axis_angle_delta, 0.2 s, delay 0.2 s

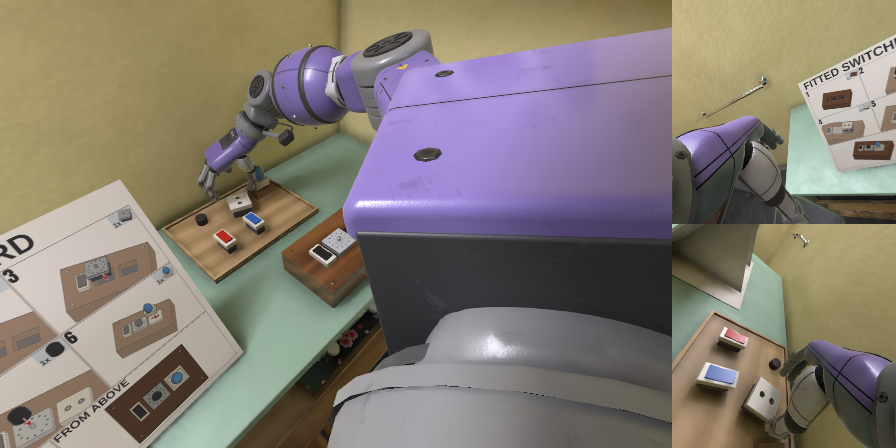R 503 -557 63, 13 -10 -99, 74 67 3, 61, tips 15 9 125, 24 85 125, 7 85 125, -10 40 66. L 420 192 266, 0 0 -100, -100 0 0, 96, tips 15 12 123, 21 -106 124, 4 -106 125, -13 -107 122. Base. Head -73 44. Camera 121 -79 502, 22 -69 -69, -95 -30 0

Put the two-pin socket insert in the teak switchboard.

right position: -1.0 0.4 0.0; rotation: 0.04 0.11 0.99 0.9; thumb: 0.0 0.0 0.0; index: 0.0 0.0 0.0; middle: 0.0 0.0 0.0; ring: 0.0 0.0 0.0
left position: 0.0 0.0 0.0
base: 0.0 0.0 0.0
head: 0.1 0.0
